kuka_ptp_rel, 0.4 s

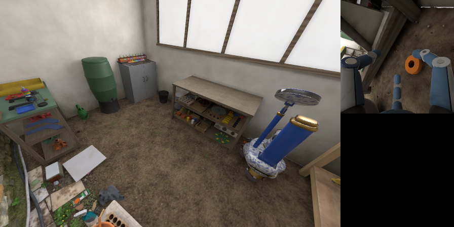R joints 8 100 4 85 83 66 -4, 394 212 68, -1 94 -34, 1 -34 -94, 76, tips 0 -47 146, 39 22 146, -40 23 147. Torso joints 11. Base. Camera -1523 383 1591, 61 52 -60, 68 -74 4

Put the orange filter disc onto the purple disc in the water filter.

PTP_REL {A1 -5.16, A2 -12.72, A3 -0.74, A4 14.15, A5 7.14, A6 -14.86, A7 -3.10}
GRIP(77.7)
